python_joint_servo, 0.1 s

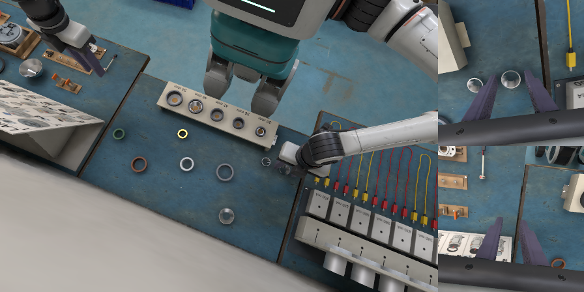R joints 111 79 -102 114 -83 96 -145, 381 -386 162, 0 0 -100, 0 100 0, 32. L joints 102 60 -121 119 -95 69 -122, 383 273 20, 0 0 -100, 1 100 0, 52. Torso joints 335. Base. Camera 600 97 720, -27 -8 -96, -41 91 4
right.servo_j([1.938, 1.374, -1.777, 1.989, -1.444, 1.684, -2.524])
right.gripper.move(0.032)
left.servo_j([1.787, 1.045, -2.113, 2.079, -1.653, 1.208, -2.128])
left.gripper.move(0.052)
torso.move(0.335)
base.move(0.000, 0.000, 0.000)

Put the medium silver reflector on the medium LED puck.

left.gripper.move(0.030)
